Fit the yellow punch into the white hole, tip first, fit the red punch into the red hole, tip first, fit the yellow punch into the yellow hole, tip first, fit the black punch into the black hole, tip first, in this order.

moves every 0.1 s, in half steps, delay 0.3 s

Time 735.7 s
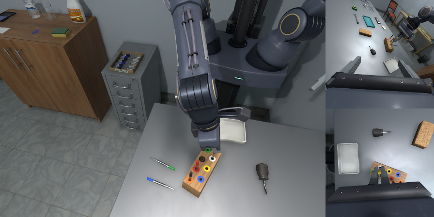C550 R537630319534594494485499401007e512543394 L614606340427551454433464565110e648508405

R479520473
R490524491
R497516500
R499504501
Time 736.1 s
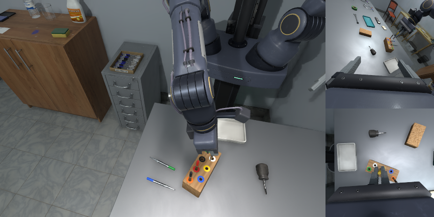C550 R533624312534594495485500401007e512548391 L614606340427551454433464565110e648508405

hold
hold
R500508503
R500518503
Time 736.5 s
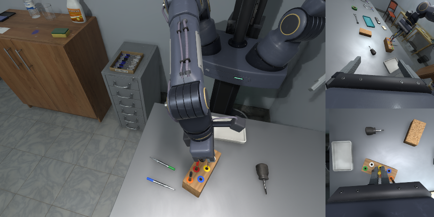C550 R531628311534594494485500401007e512551389 L614606340427551454433464565110e648508405

R497524503
R497524503
R500524503
R500526503
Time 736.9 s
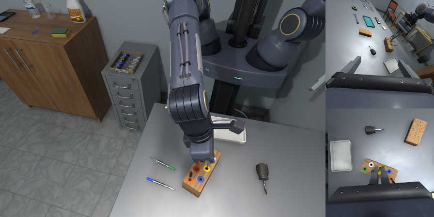C550 R531629310534594494485499401007e512552389 L614606340427551454433464565110e648508405

R500526503
R497526503
R497524503
R497520503
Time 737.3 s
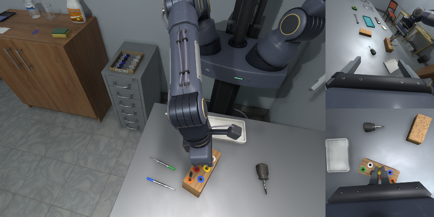C550 R531635310534594494485500401007e512554388 L614606340427551454433464565110e648508405

R499516501
R499512501
hold
hold
